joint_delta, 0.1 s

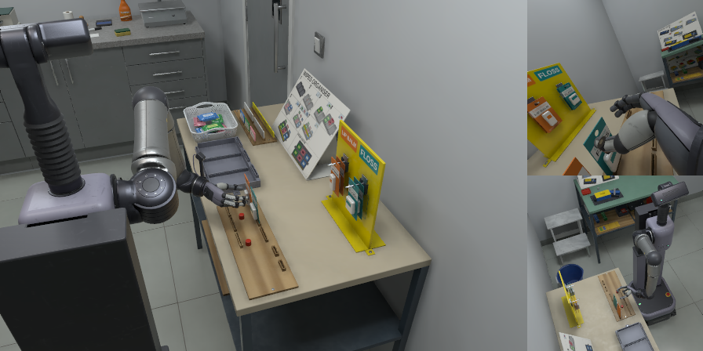R joints 116 3 -9 108 121 76 71, 308 -400 962, 5 -97 -25, -100 -5 0, 48, tips 13 9 105, 20 70 105, 5 70 105, -8 34 56. Torso joints 809. Base. Camera -706 -210 1744, 80 -20 -57, -26 -97 -1

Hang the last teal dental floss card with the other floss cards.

R341481502367522538563501t500500500i500500500m500500500r500500500 B500500500
